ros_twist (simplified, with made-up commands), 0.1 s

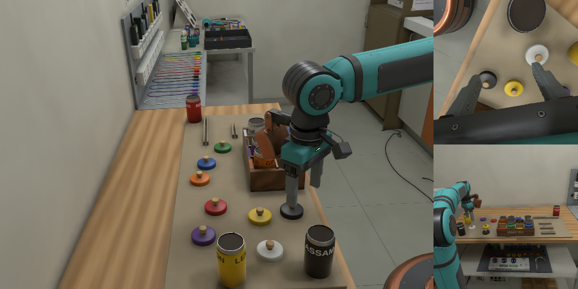R 547 280 998, 0 -1 -100, 45 89 -1, 76. Camera 497 961 1466, 29 -84 -47, -95 -30 -5

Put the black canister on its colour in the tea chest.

twist: {linear: {x: -0.090, y: 0.149, z: -0.018}, angular: {x: 0.00, y: 0.00, z: 0.00}}
gripper: {position: 0.076}
